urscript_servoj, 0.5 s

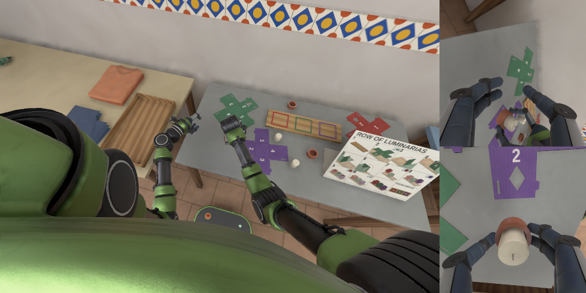R joints -37 19 77 -18 -60 -151, 554 95 96, 0 0 -100, -98 -21 0, 48, tips 0 -33 145, 12 32 147, -12 32 146. L joints 25 -13 105 88 -46 88, 552 274 173, 73 -22 -65, 58 -30 76, 33, tips 0 26 146, 12 -24 146, -12 -24 146. Torso joints 723. Base. Camera 93 19 908, 43 12 -90, 27 -96 0
servoj([-0.6403, 0.3287, 1.3458, -0.3167, -1.0399, -2.6415]) # right
rq_move(158) # right
set_thumb([0.000, -0.033, 0.145]) # right
set_index([0.012, 0.032, 0.147]) # right
set_middle([-0.012, 0.032, 0.146]) # right
servoj([0.4343, -0.2320, 1.8364, 1.5273, -0.8115, 1.5318]) # left
rq_move(189) # left
set_thumb([0.000, 0.026, 0.146]) # left
set_index([0.012, -0.024, 0.146]) # left
set_middle([-0.012, -0.024, 0.146]) # left
set_torso([0.723])
set_base([0.000, 0.000, 0.0000])

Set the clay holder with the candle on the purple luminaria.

servoj([-0.5608, 0.2926, 1.4396, -0.4706, -1.2034, -2.3707]) # right
rq_move(188) # right
set_thumb([0.000, -0.023, 0.143]) # right
set_index([0.012, 0.025, 0.146]) # right
set_middle([-0.012, 0.024, 0.145]) # right
rq_move(190) # left
